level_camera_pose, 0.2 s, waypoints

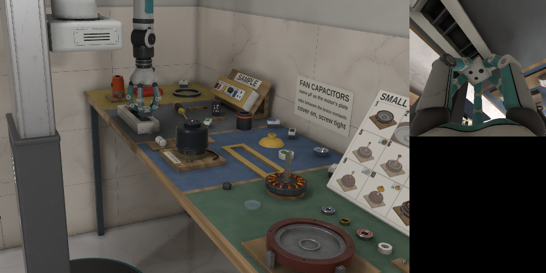R -211 456 1656, 0 100 0, 43 0 -90, 47, tips 0 -31 147, 28 -9 146, 18 25 146, -18 26 146, -28 -9 146. Base. Camera 544, 1 32 95, 100 -2 0
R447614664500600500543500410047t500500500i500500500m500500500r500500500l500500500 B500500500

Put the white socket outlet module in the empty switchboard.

R447615664500600500543500410032t500511496i487503494m496488495r503490497l511503495
